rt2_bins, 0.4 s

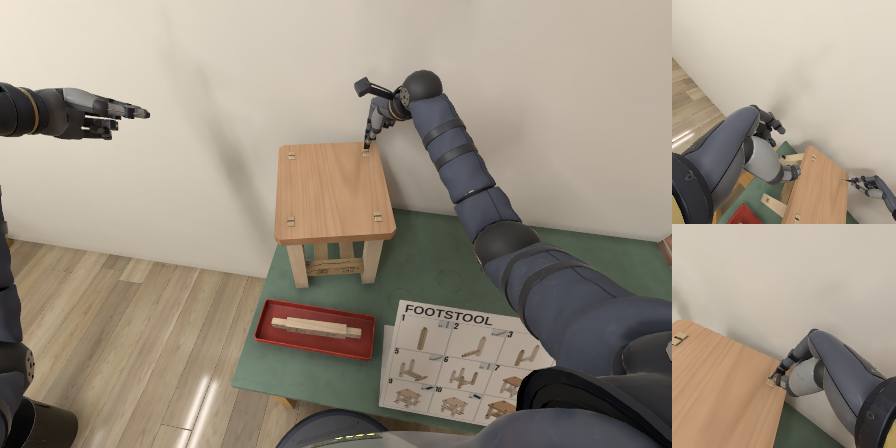R 719 -245 347, 8 26 -96, 98 -18 4, 0, tips 15 35 125, 17 51 125, 6 45 63, -10 42 56, -22 41 51. L 662 201 524, 22 -86 -45, -83 -41 38, 37, tips 15 -11 125, 15 -82 125, 6 -43 74, -10 -40 66, -21 -39 59. Base. Head -14 54. Camera 122 -17 842, 58 -14 -80, -24 -97 0

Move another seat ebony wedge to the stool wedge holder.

0 127 127 131 128 128 128 255 128 128 128 128 128 128 128 128 128 128 129 127 128 129 128 128 128 128 128 128 128 157 128 128 128 128 128 128 128 128 128 128 128 128 128 128 128 128 128 128 128 128
